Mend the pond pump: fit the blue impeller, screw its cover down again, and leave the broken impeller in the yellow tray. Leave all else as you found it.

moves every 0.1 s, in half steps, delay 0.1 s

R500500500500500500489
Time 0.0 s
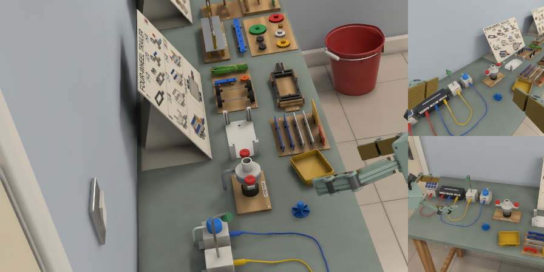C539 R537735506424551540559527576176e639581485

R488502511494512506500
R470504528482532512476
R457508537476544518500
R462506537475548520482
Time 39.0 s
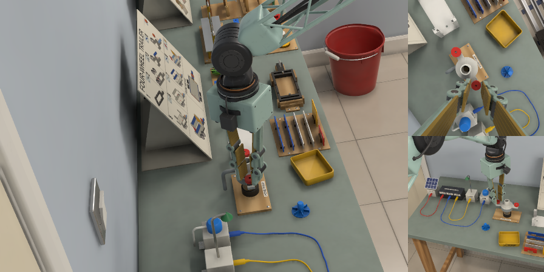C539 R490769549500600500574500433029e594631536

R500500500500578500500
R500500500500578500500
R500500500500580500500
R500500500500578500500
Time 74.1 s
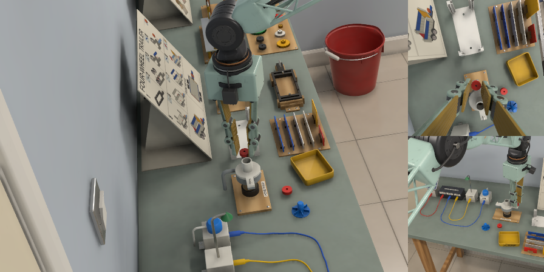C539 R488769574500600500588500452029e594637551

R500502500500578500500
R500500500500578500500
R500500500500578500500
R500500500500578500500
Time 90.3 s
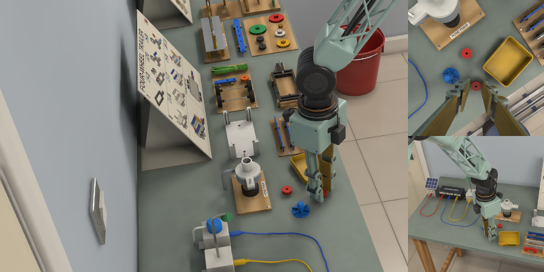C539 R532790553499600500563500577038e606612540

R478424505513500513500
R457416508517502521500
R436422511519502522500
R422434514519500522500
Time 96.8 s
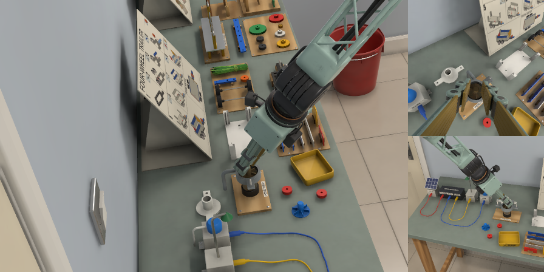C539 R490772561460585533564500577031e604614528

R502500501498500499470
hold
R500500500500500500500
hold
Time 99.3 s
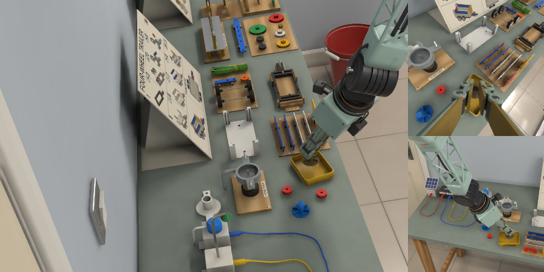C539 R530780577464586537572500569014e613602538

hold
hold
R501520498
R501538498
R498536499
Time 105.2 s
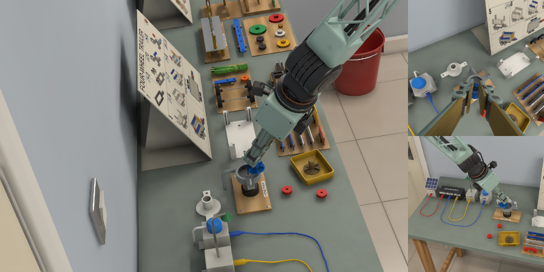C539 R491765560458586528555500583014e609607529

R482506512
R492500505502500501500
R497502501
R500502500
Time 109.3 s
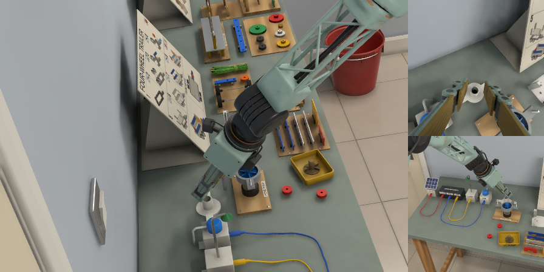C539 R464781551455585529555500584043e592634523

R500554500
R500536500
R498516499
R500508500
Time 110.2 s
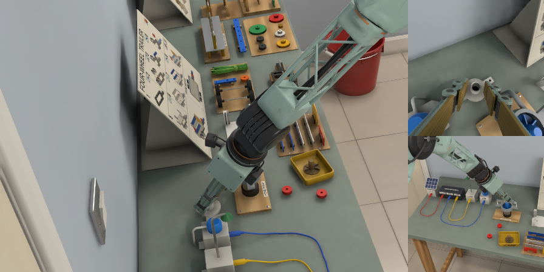C539 R463789551455585529555500584040e589639523

R500500500500500500460
R500500500500500500466
R500500500
hold
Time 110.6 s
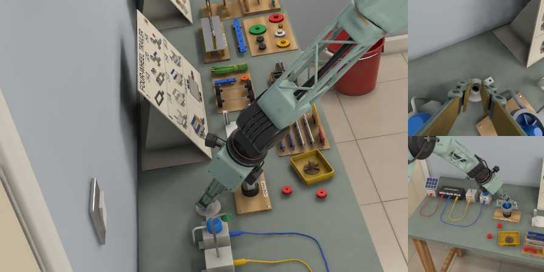C539 R464789551455585529555500584025e589639523

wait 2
R502476501
R503448502
R514422504
R525412509
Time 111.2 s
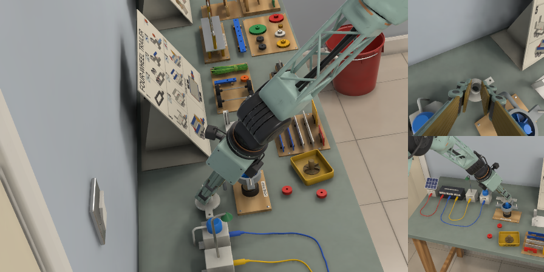C539 R465777552454584529555500584025e593632524

R542412515
R562422521
R577446528499502497500
R584466533
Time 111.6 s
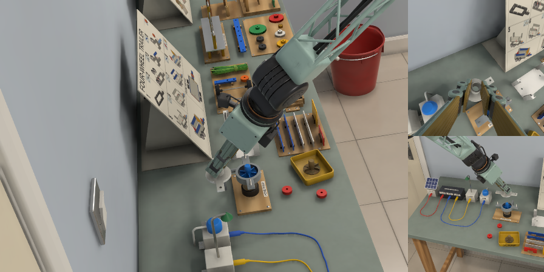C539 R480762557453584529555501584025e604613526

R570492528
R550512518
R530518510
R517510506
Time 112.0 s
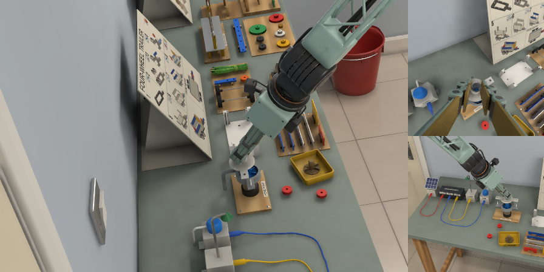C539 R489763560455584529555501584025e609607529

R509504504
R506504502
hold
hold
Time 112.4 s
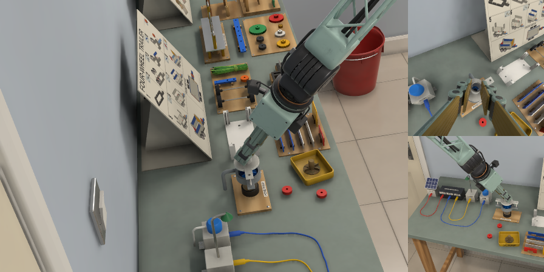C539 R490764561455584529555500583025e609607529

hold
R500504500
R500508500
R500514500
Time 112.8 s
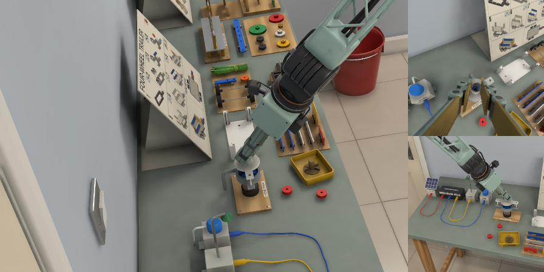C539 R490765561456585529555500583025e609607529

R500518500
R500520500
R500522500
R500520500
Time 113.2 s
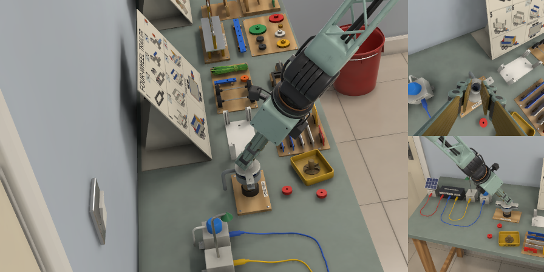C539 R490769561456585529555500583025e607610529

R500516500
R500508500
hold
hold
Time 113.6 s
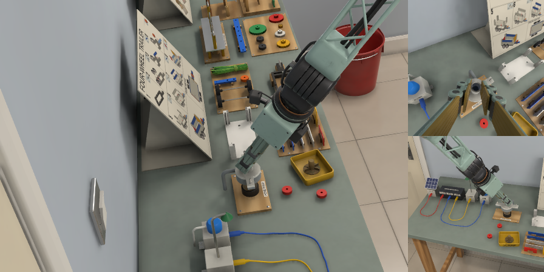C539 R490770561455584530555500583025e606611530

R500506500500500500510
R500506500500500500508
hold
hold
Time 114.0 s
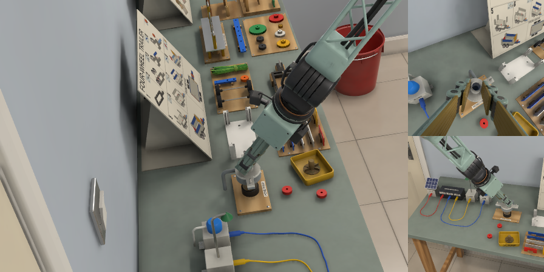C539 R490771561455584530555500583033e606611529

R500486500
R500470500
R509462501499498497500
R519472500497498491500
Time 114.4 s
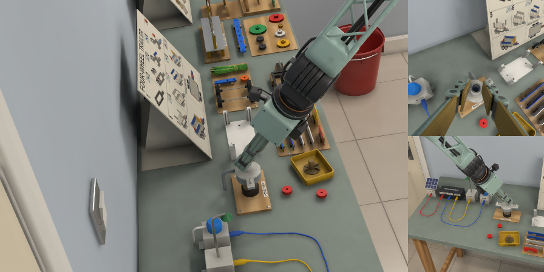C539 R491766561456585529555500584033e608608529

R524482499494496487503
R533490497492494483500
R543504497490494479500
R547518494489492476500
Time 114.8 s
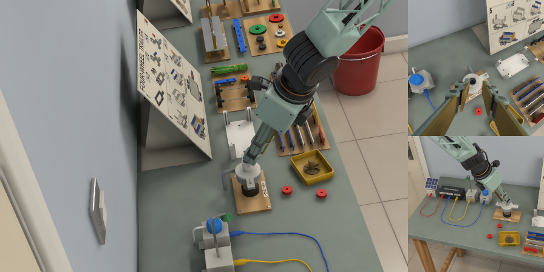C539 R498764560465591523552498586036e611604532

R549530494486492474500
R549542494483490470500
R541556496482488469500
R533562497482490469500
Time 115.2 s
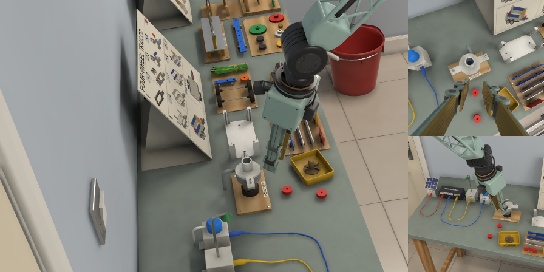C539 R508772559482598512544497590036e608609537

R521554497483490475500
R511548498485492479500
R506534499490496486500
R502524501494498491500
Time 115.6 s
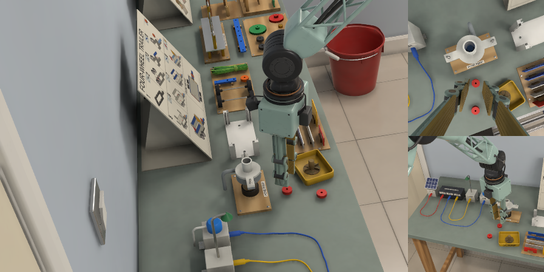C539 R512783559498600501539499592036e601620542

R503510499496498495500
R500506500
hold
hold
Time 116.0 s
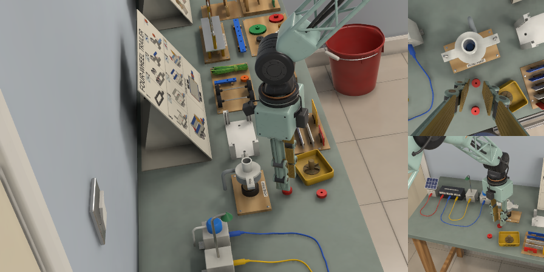C539 R512784559500600500538500592036e600622543

R500518500
R500534500
R499538502
R502522501
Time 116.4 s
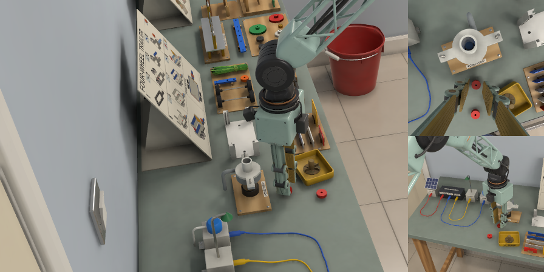C539 R512790559500600500538500592036e598626543

R500510500
hold
R500500500
R500500500500500500464
hold
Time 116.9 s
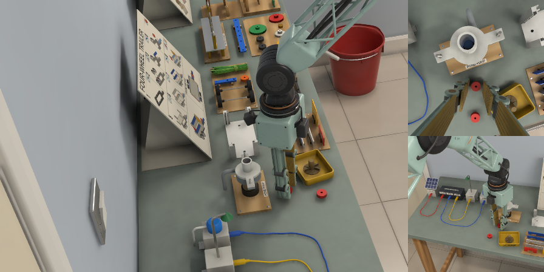C539 R512791559500600500538500592036e598627544

hold
hold
hold
hold
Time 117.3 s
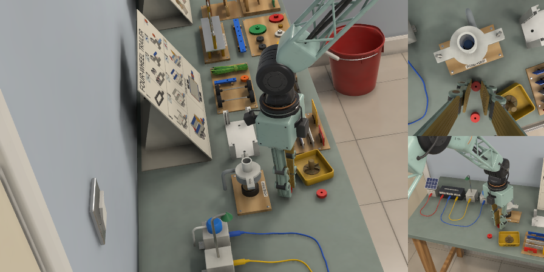C539 R512791559500600500538500592024e597627544

hold
hold
R500478500
R498456499500498500500
R493430496
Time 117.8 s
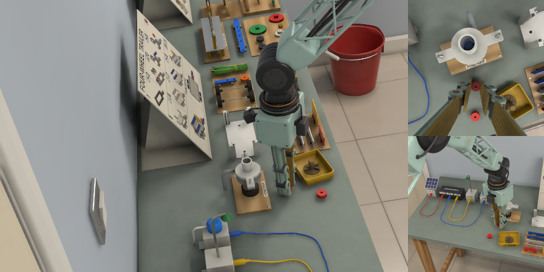C539 R511785559499600500538500593024e599624543

R483420494500496500500
R471416486499496497500
R454424480499496497500
R437444471
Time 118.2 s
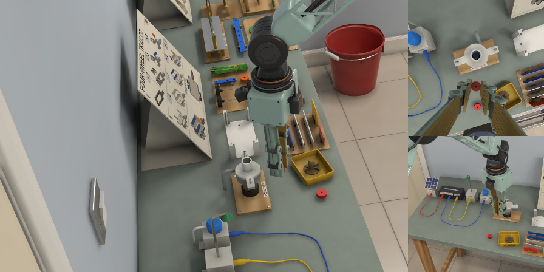C539 R505768556500600500535500594024e602618540

R428462468500498500500
R438490474500498500500
R459508483499498502500
R473514490500498504500
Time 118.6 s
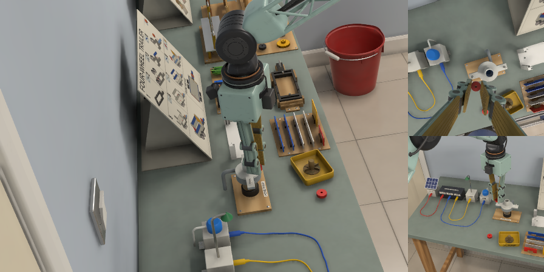C539 R492764550502600500534499594024e596627537

R485510493
R491504496
hold
R498500499
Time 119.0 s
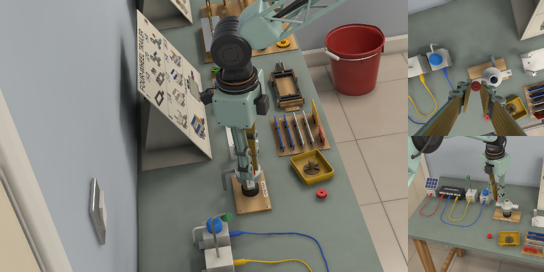C539 R490765549500600500533500594024e595629536

hold
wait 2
R500504500
R500508500
R499514502
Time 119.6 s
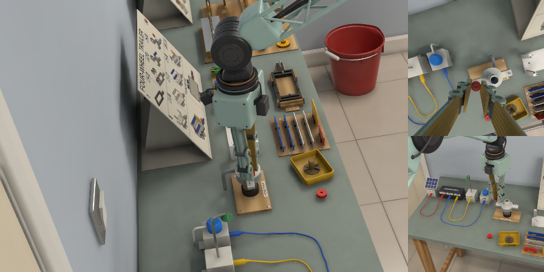C539 R490766549500600500533500594024e595629536

R500520500
R500522500
R500518500
R500508500
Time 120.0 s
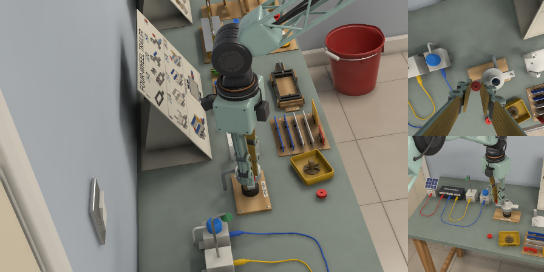C539 R490770549500600500533500594024e594631536

R500506500500504500500
R500506500500534500500
R500506500500566500500
R500506500500578500500
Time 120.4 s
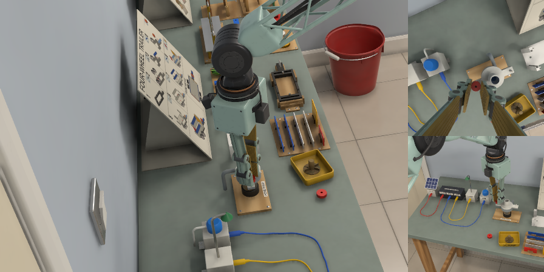C539 R490770549500600500556500583024e594631536

R500506500500580500500
R500506500500580500500
R500506500500580500500
R500506500500580500500
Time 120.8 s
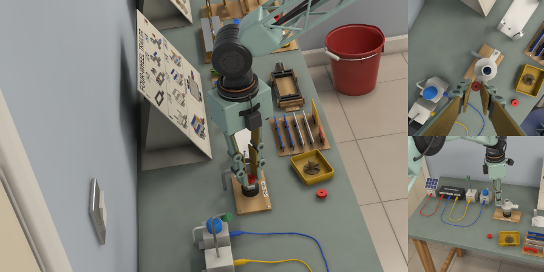C539 R490770549500600500596500527024e594631536

R500506500500580500500
R500506500500580500500
R498506499500580500500
R498506499500580500500
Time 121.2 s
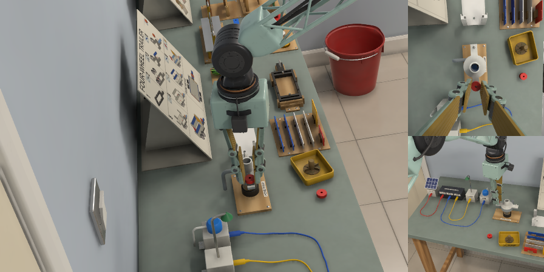C539 R490770549500600500597500474024e594631536

R498506499499580502500
R498506499499580502500
R498506499500580500500
R498506499500580500500
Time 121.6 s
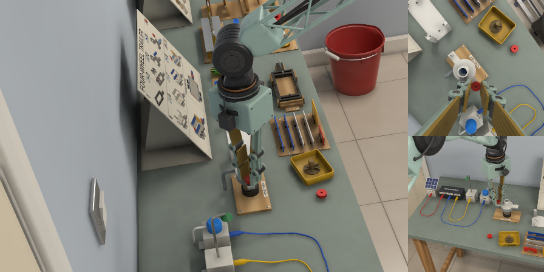C539 R490770549500600500558500418024e594631536

R498506499500582500500
R497506501499582502500
R497506501499580502500
R497506501500580500500
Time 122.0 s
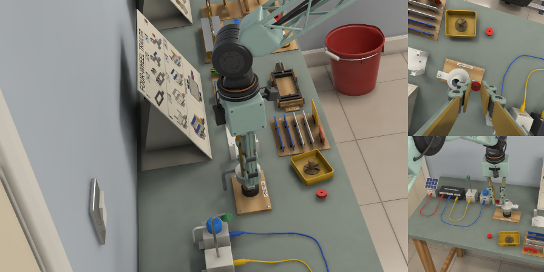C539 R490770549500600500507500400024e594631537

R497506501500580500500
R497506501500580500500
R497506501501580503500
R497506501502580501500
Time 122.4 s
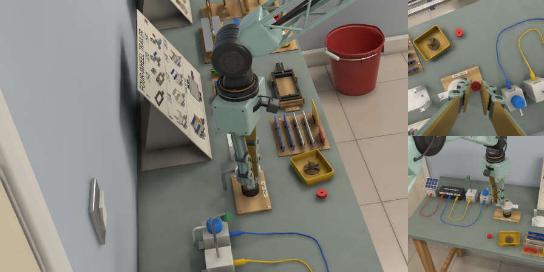C539 R490770549500600500441500419024e594631536

R497506501500580500500
R497506501500580500500
R499506502499580502500
R499506502502580501500
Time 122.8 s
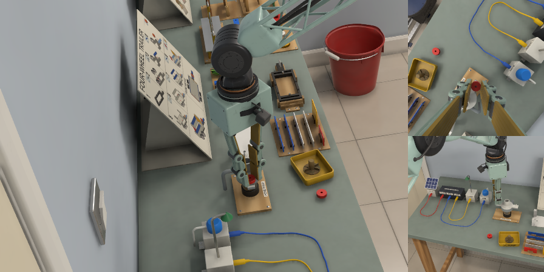C539 R490770549500600500405500468024e594631536

R499504502500580500500
R499504502500580500500
R499502502499580502500
R499500502500580500500
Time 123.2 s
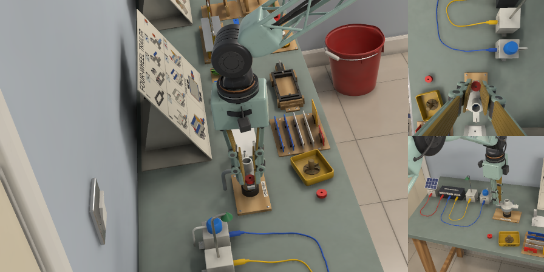C539 R490770549500600500404500529024e594631536

R499500502500580500500
R499498502500580500500
R499498502500580500500
R499496502500580500500
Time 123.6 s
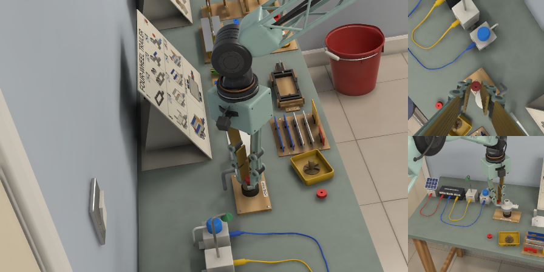C539 R490770549500600500439500579024e594631537

R500494500502580501500
R500494500500578500500
R500492500500568500500
R502492501500538500500
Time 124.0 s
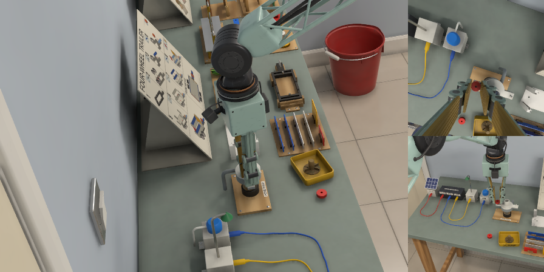C539 R490770549500600500489500599024e594631536

hold
hold
R500492500500500500510
R500492500500500500505
hold
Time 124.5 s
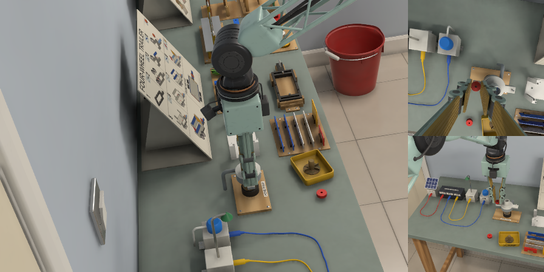C539 R490770549500600500491500600024e594631537

hold
hold
R502504501500476500500
R500500500500442500500
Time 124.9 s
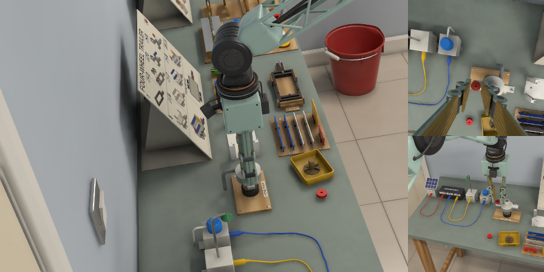C539 R490769549500600500483500599029e594630537

R500500500500424500500
R500502500500420500500
R500502500500420500500
R500502500500420500500
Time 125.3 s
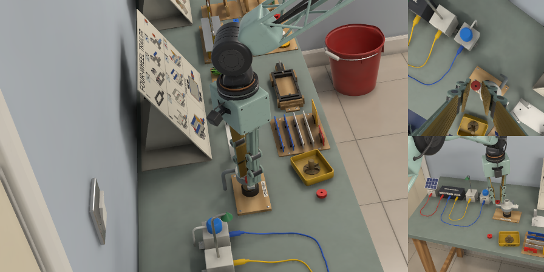C539 R490769549500600500430500571029e594631537

R500500500500422500500
R500500500500422500500
R500500500500422500500
R500500500500422500500
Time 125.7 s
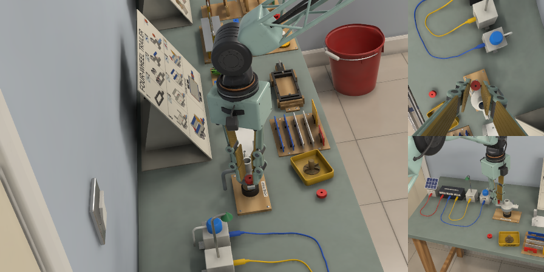C539 R490769549500600500403500525029e594631537

R500500500500420500500
R500500500500420500500
R500500500500422500500
R500500500500422500500
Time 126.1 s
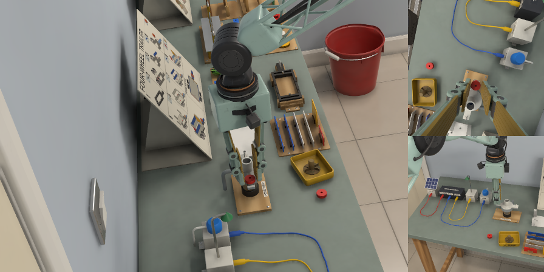C539 R490769549500600500407500464029e594631537

R500502500500422500500
R500502500500422500500
R500500500500422500500
R500500500500420500500
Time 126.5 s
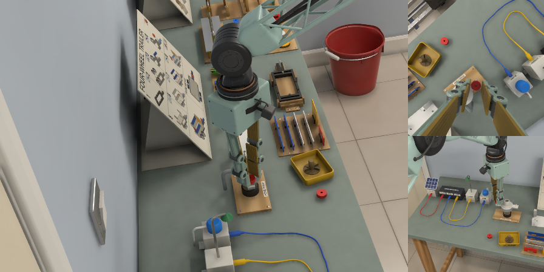C539 R490770549500600500451500413029e594631537

R500500500500420500500
R500500500500422500500
R500500500500422500500
R500500500500422500500
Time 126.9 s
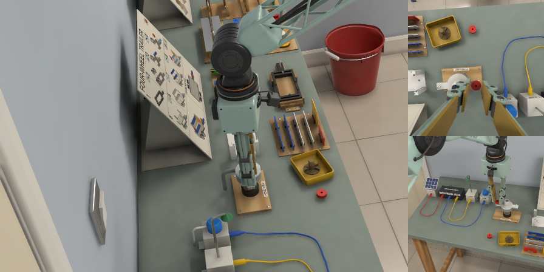C539 R490770549500600500503500400029e594631537

R500500500500422500500
R500500500500420500500
R500502500500420500500
R500502500500422500500
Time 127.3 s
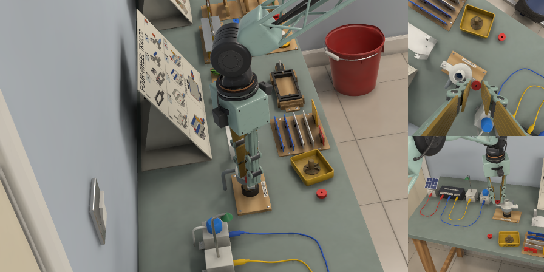C539 R490770549500600500561500421029e594631536

R500500500499422502500
R500500500499422502500
R502500501500422500500
R500500500500422500500
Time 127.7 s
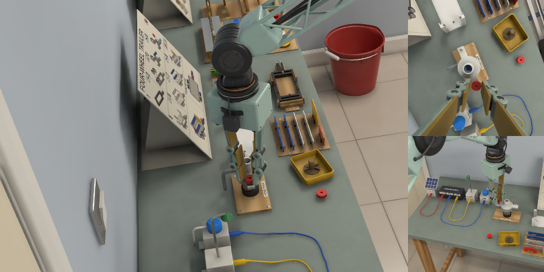C539 R490770549500600500595500470029e594631537

R500500500500422500500
R500500500500420500500
R500502500500420500500
R500500500500422500500
